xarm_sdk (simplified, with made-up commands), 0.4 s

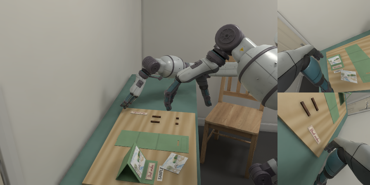R 912 -376 80, 48 -51 -71, 40 85 -34, 119, tips 21 -14 152, 30 130 154, 6 130 155. L 714 245 335, 0 0 -100, -100 0 0, 119, tips 22 14 152, 30 -130 154, 6 -130 154. Camera 938 1025 719, -6 -92 -40, -100 7 -1
right.set_servo_cartesian([911.9, -376.0, 80.3, -154.2, 37.5, 171.4])
right.set_gripper_position(850)
right.move_thumb(21.4, -13.6, 151.9)
right.move_index(29.9, 129.6, 153.6)
right.move_middle(5.8, 130.3, 154.5)
left.set_servo_cartesian([713.5, 245.4, 334.8, 180.0, 0.0, -90.0])
left.set_gripper_position(850)
left.move_thumb(21.5, 13.6, 151.9)
left.move_index(29.9, -129.6, 153.6)
left.move_middle(5.8, -130.1, 154.5)

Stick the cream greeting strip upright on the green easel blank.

right.set_servo_cartesian([891.5, -337.9, 83.9, -166.7, 20.7, 163.7])
right.move_thumb(21.3, -13.5, 151.9)
right.move_index(30.0, 129.5, 153.6)
right.move_middle(5.7, 130.2, 154.5)
left.set_servo_cartesian([713.6, 245.6, 334.7, 180.0, 0.0, -90.0])
